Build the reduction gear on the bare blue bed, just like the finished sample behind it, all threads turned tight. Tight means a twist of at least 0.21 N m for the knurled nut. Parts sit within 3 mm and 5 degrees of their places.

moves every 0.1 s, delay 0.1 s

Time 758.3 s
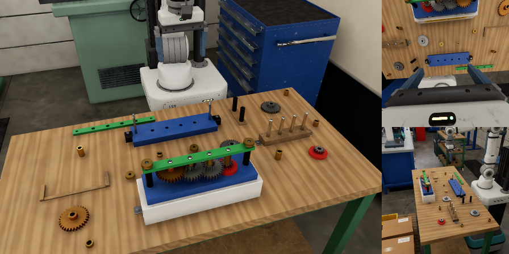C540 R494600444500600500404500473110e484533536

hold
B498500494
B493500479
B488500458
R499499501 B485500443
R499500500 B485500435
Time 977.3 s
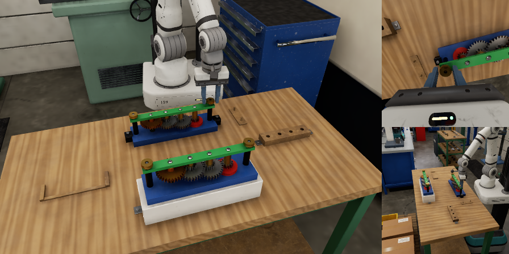C540 R518658473500600500402500479036e486534532

R500500500500443500500
R500500500500443500500
R500500500500444500500
R500500500500444500500
R500499500499443500500
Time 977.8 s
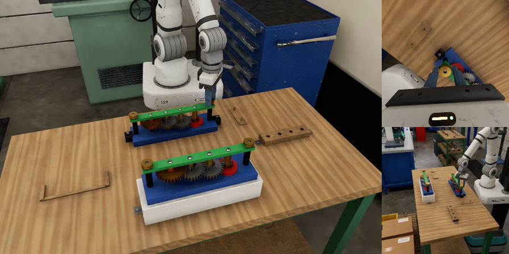C540 R518658473500600500461500408036e486534532

R500499500499443500500
R500500500500444500500
R500500500500444501500
R500500500500443500500
R500500501500443500500
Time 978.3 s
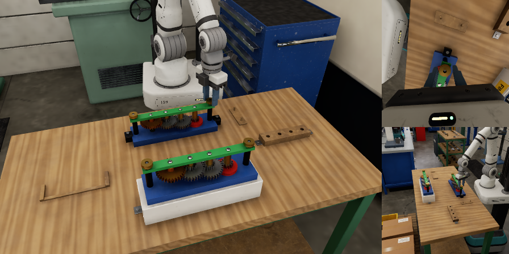C540 R518658473500600500561500421036e486534532

R499500500500444500500
R500500500500448500464
R500500500500467500500
R500500500500488500500
hold
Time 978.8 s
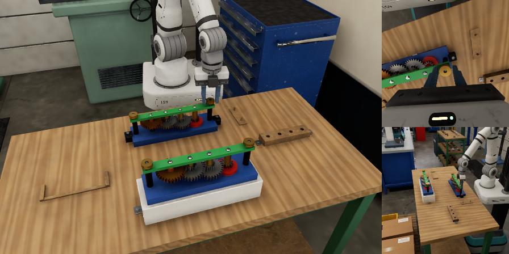C540 R518658473500600500599500511032e486534532

hold
hold
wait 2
R500500500500524500500
R500500500500547500500
R500500500500556500500
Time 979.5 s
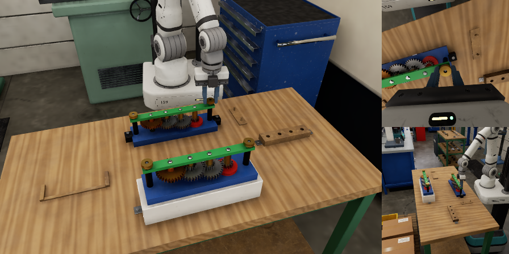C540 R518658473500600500600500498028e486534532

R500500500500556500500
R500500500500556500500
R500500500500557500500
R500500500500557500500
R501500500500557500500
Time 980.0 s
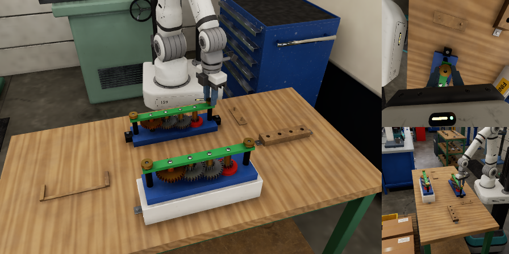C540 R518658473500600500548500412028e486534532

R501500499500557500500
R501500499500556500500
R501500499500556500500
R501500499500557500500
R500500499500557500500
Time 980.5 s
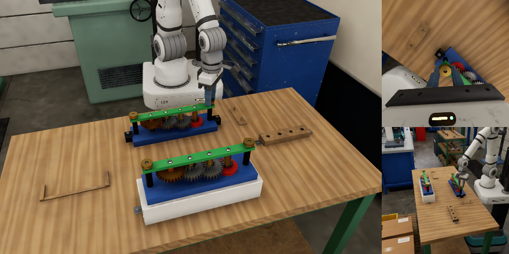C540 R518658473500600500447500415028e486534532

R500500499500556500500
R500500499500556500500
R500500499500557500500
R500500499500557500500
R500500499500557500500
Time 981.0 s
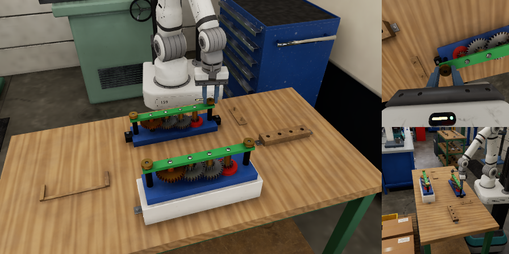C540 R518659473500600500400500505028e486534532

R500500499500557500500
R500500499500556500500
R500500499500556500500
R500500499500554500500
R500500499500541500500
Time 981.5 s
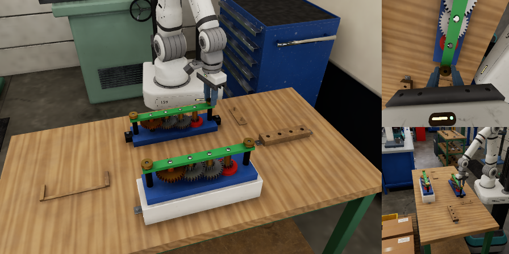C540 R518659473500600500456500590028e486534532

R500500499500527500500
R500500499500520500500
R500500499500519500500
R500500499500519500500
R500500499500521500500
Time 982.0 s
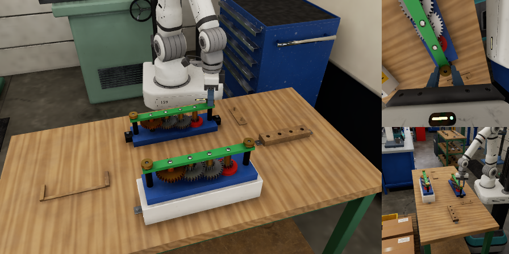C540 R518659473500600500510500599028e486534532

R500500499500534500500
R500500499500544500510
R500500500500531500508
R500500500500512500500
hold
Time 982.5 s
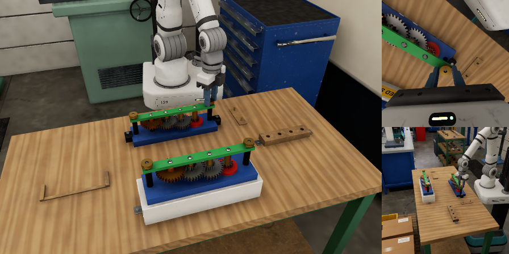C540 R518659473500600500562500578036e486534531

R500500500500496500500
R500500500500476500500
R500500500500455500500
R500499500500445500500
R500499500500444500500
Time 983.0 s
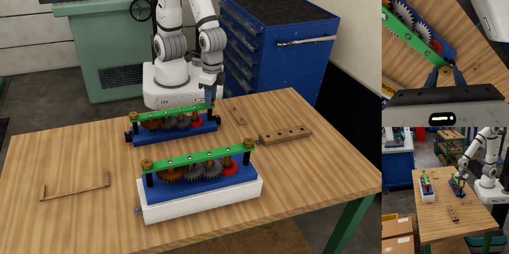C540 R518659473500600500534500594036e486534531

R500500500500444500500
R500500500500444500500
R500500500500443500500
R499500500500443500500
R499500500500444500500
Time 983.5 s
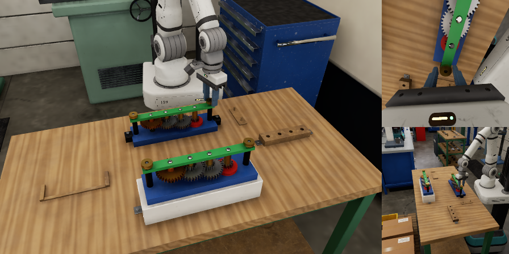C540 R518659473500600500443501582036e486534532

R500500500500444500500
R500500500500443500500
R500500500500443501500
R500500500500444501500
R500499500500444500500
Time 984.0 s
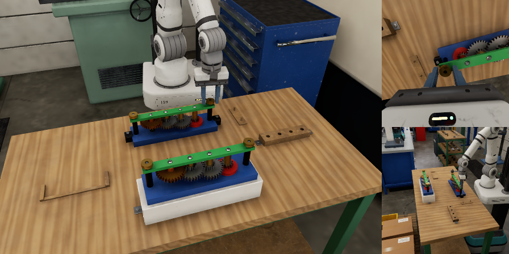C540 R518659473500600500400500490036e486534532

R500499500500444500500
R500500500500443500500
R500500500500443500500
R500500500500444500500
R500500500500444500500
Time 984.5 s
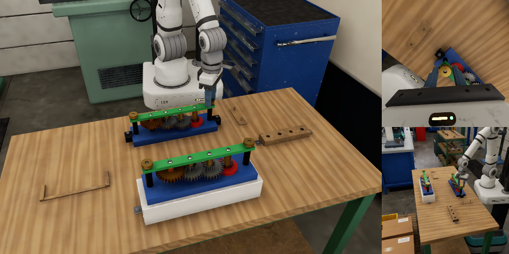C540 R518659473500600500470500405036e486534532

R500500500500443500500
R500500500500443500500
R500500500500444500500
R500500500500444500500
R500500500500444500500
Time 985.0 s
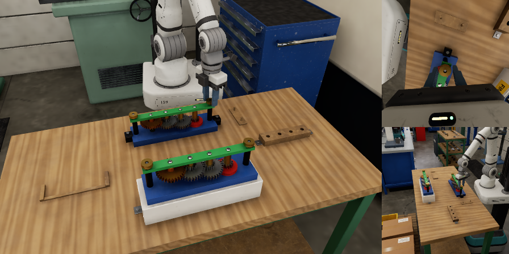C540 R518659473500600500560500420036e486534531

R500500500500443500500
R500499500499447500464
R500499500499467500500
R500500500500488500500
R500500500
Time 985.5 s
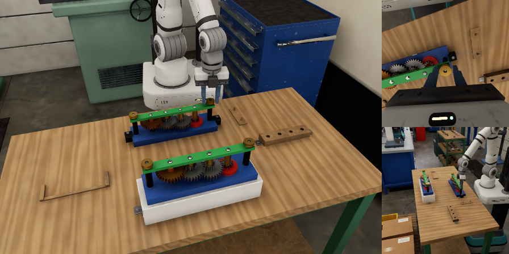C540 R518659473500600499600500510033e486534532

hold
hold
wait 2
R500500500500524500500
R500500500500548500500
R500500500500556500500
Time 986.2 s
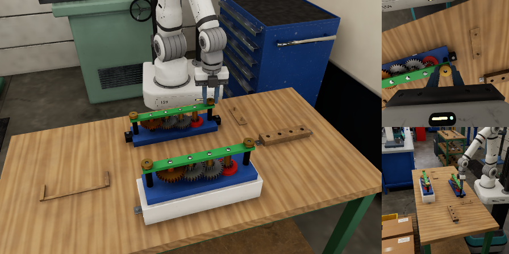C540 R518659473500600500600500498029e486534532

R500500500500556500500
R500500500500556500500
R500500500500557500500
R501500500500557500500
R501500500500556500500
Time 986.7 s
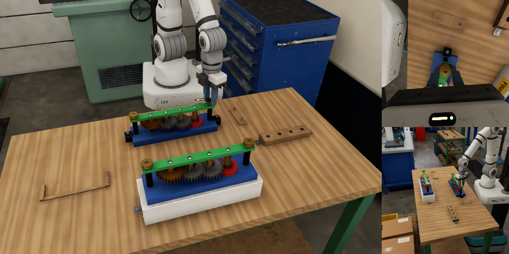C540 R518659473500600500547500412029e486534532

R501500499500556500500
R501500499500557500500
R501500499499557500500
R501501499499557500500
R501500499499556500500
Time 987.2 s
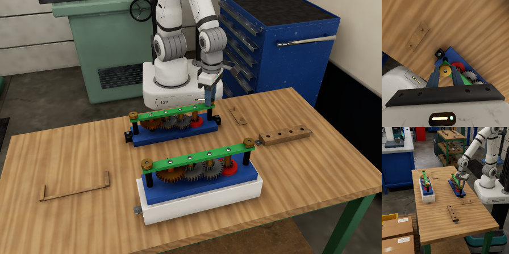C540 R518659473500600500446500416029e486534531

R501500499499556500500
R500500499499557500500
R500500499499557500500
R500500499500556500500
R500500499500556500500
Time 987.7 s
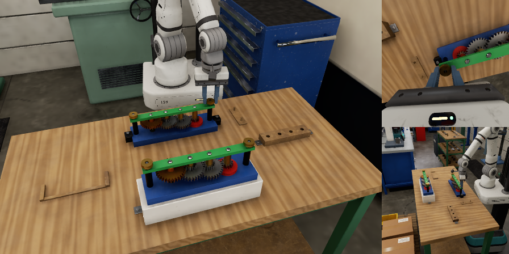C540 R518659473500600500400500506029e486534531

R500501499499557500500
R500501499499557500500
R500501499500557500500
R500501499500556500500
R500501499500556500500
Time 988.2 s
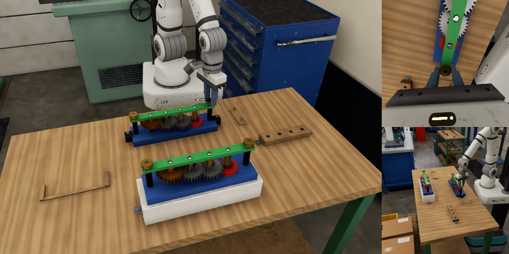C540 R518659473500600500457500590029e486534531

R500501499500557500500
R500501499500557500500
R500501499500553500510
R500501499500533500507
hold
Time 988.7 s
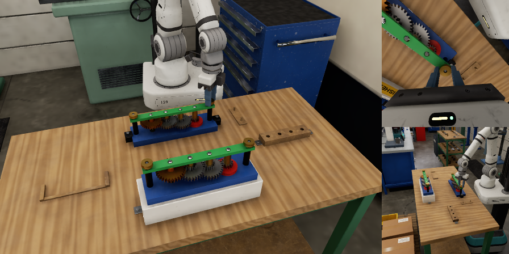C540 R518659473500600500556500583029e486534531

R500500500500502500500
R500499501500496500500
R500499501500476500500
R500500500500455500500
R499500500500446500500
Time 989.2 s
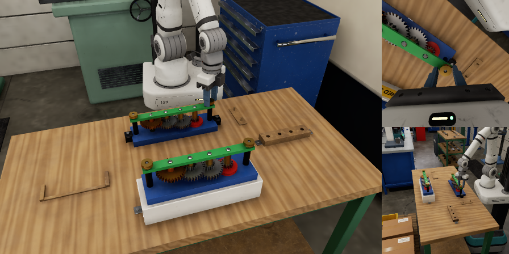C540 R518659473500600500559500581036e486534531

R500500500500444500500
R500500500500443500500
R500500500500443500500
R500500500500444500500
R500500500500444500500
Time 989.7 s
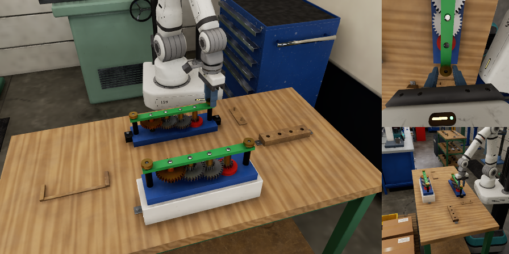C540 R518659473500600500452500588036e486534531

R500500500500443500500
R500500500500443500500
R500500500500444500500
R500500500500444500500
R500500500500444500500
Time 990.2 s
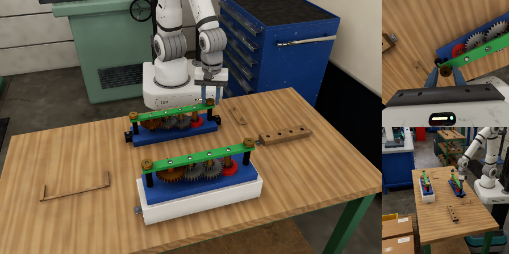C540 R518659473500600500400500501036e486534531

R500499500500444500500
R500499500500443500500
R500500500500443500500
R499500500500444500500
R499500500500444500500
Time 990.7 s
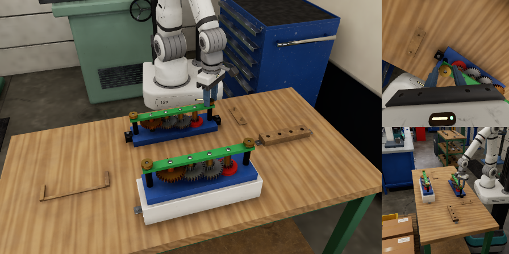C540 R518659473500600500450500413036e486534531

R500500500500443500500
R501500500499443500500
R500500500499444500500
R499500501500444501500
R500500500500443501500
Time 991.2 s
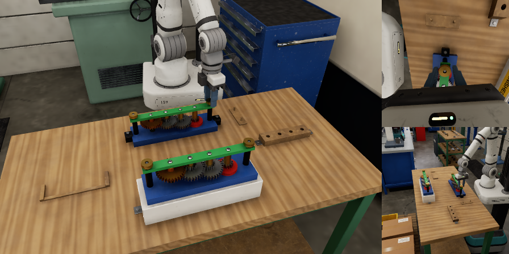C540 R518659473500600499551499414036e486534531

R501500500500443500500
R500499500500444500500
R499499500500448500464
R500500500500467500500
R500500500500488500500
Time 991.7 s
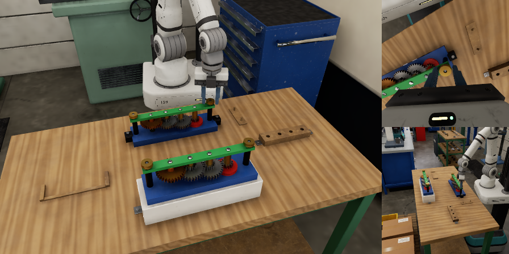C540 R518659473500600500600500500036e486534531

R500500500
hold
hold
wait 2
R500500500500524500500
R500500500500547500500
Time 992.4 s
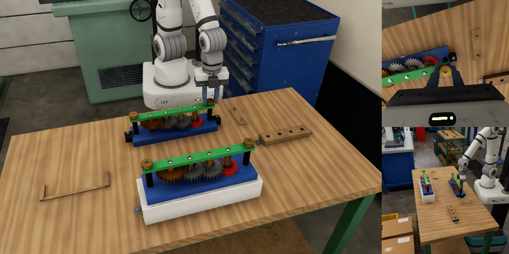C540 R518659473500600500599500511029e486534531

R500500500500555500500
R500500500500556499500
R500500500500557499500
R501500500500557500500
R501500500500556500500
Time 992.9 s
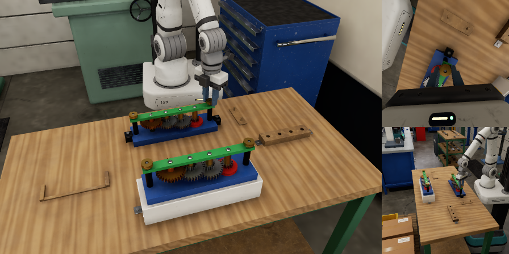C540 R518659473500600500565500424029e486534531

R501500500500556500500
R501500499500557500500
R501500499500557500500
R501500499500556500500
R501500499499556500500
